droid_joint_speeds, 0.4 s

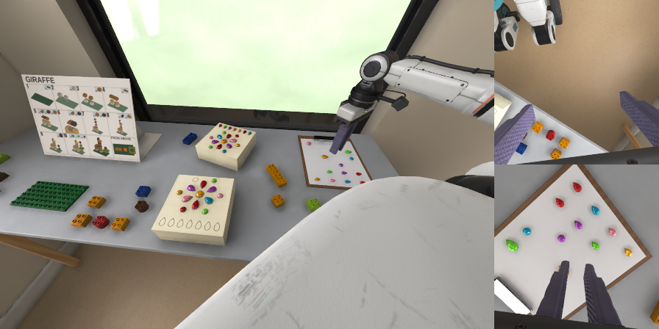R joints 82 103 -80 101 93 -92 0, 299 -576 87, 0 1 -100, 3 100 1, 23. L joints 132 61 -94 111 -58 113 -125, 344 289 299, 0 0 -100, 0 100 0, 128. Torso joints 238. Base. Head -37 46. Camera 134 -49 468, 55 -42 -72, -61 -80 0

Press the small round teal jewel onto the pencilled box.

[-0.14, 0.05, -0.15, -0.68, 0.06, 0.27, -0.34, 0.82, 0.00, 0.00, 0.00, 0.00, 0.00, 0.00, 0.00, 0.00, 0.000, 0.000, 0.000, 0.000, 0.00, 0.00]
